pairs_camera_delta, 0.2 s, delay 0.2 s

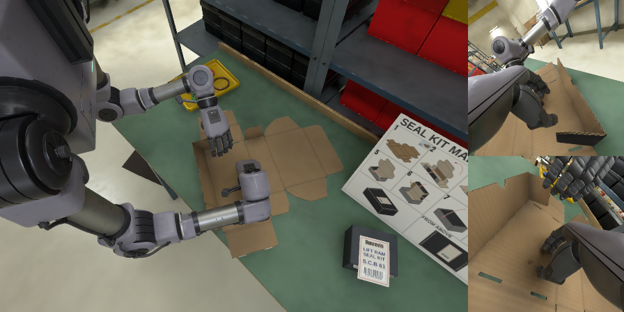R 34 90 910, 6 53 85, -16 -83 53, 37, tips 15 25 123, 23 76 125, 5 77 125, -14 80 121, -35 80 109. L -69 -31 882, 4 63 77, -34 -72 60, 46, tips 15 -16 125, 23 -77 126, 5 -77 125, -14 -78 122, -34 -78 110. Base. Camera 841, -6 -52 -85

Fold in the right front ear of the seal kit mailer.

R: position x=-9 y=-39 z=-75 rotation rx=+1.6 ry=+2.3 rz=+3.0 grip=+11 thumb thumb_x=-1 thumb_y=-10 thumb_z=+2 index index_x=+0 index_y=+2 index_z=+0 middle middle_x=+0 middle_y=+3 middle_z=+0 ring ring_x=+0 ring_y=-1 ring_z=+0 little little_x=+0 little_y=+0 little_z=+0 | L: position x=+54 y=-18 z=+13 rotation rx=+4.9 ry=+0.3 rz=-0.1 grip=+5 thumb thumb_x=+0 thumb_y=+3 thumb_z=+0 index index_x=+0 index_y=-2 index_z=+0 middle middle_x=+0 middle_y=-2 middle_z=+0 ring ring_x=+0 ring_y=-2 ring_z=+0 little little_x=-1 little_y=-2 little_z=+0 | base forward=+0 left=+0 turn_left=+0.0
